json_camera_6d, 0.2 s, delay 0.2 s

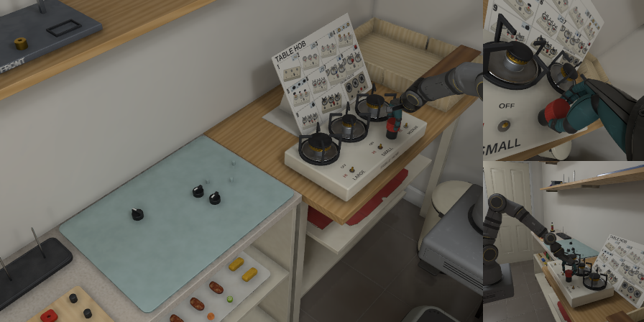R 482 -121 1685, 1 75 66, -6 -66 75, 35, tips 12 15 104, 18 63 105, 3 63 106. Base. Camera 1159, -3 -75 -66
{"arm": {"position": [0.482, -0.121, 1.685], "rotation": [-0.998, 0.046, -0.040, -0.061, -0.659, 0.750], "gripper": 0.035, "thumb": [0.012, 0.015, 0.104], "index": [0.018, 0.063, 0.105], "middle": [0.003, 0.063, 0.106]}, "base": [0.000, 0.000, 0.000]}

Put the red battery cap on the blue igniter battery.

{"arm": {"position": [0.484, -0.120, 1.686], "rotation": [-0.742, -0.433, 0.512, 0.670, -0.508, 0.541], "gripper": 0.020, "thumb": [0.014, 0.033, 0.101], "index": [0.017, 0.049, 0.102], "middle": [0.003, 0.056, 0.104]}, "base": [0.000, 0.000, 0.000]}
